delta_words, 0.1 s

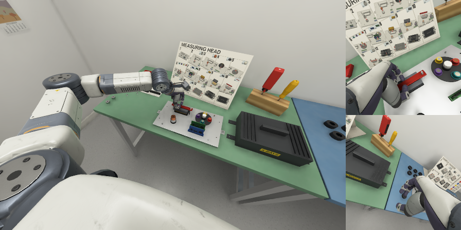R 554 319 62, 0 100 0, 57 0 82, 28, tips 15 26 125, 24 68 125, 7 68 125, -10 40 66, -21 40 59. L 42 455 463, 17 97 -19, -46 -9 -89, 6, tips 18 -30 109, 18 -58 111, 6 -45 63, -10 -43 56, -22 -41 51. Base. Head 23 49. Camera 507, 0 76 66, 100 0 0

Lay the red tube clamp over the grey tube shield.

R right 0 open 1t500500500i500500500m500500500l500500500 L down 1 tipaway 0 open 7t500505499i499494500m500500500r500501500l501501501 E499500
